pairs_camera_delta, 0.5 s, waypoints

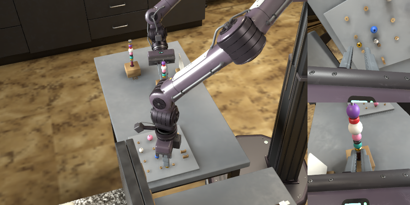R 43 -99 1608, 12 95 -30, -99 11 -4, 9. L 46 189 1302, 5 74 67, 24 -66 71, 25. Base. Camera 1067, -5 -74 -67

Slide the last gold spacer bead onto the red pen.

R: position x=+0 y=+0 z=-1 rotation rx=-0.1 ry=+0.0 rz=+0.0 grip=-8 | L: position x=+1 y=+20 z=+20 | base forward=+0 left=+0 turn_left=+0.0
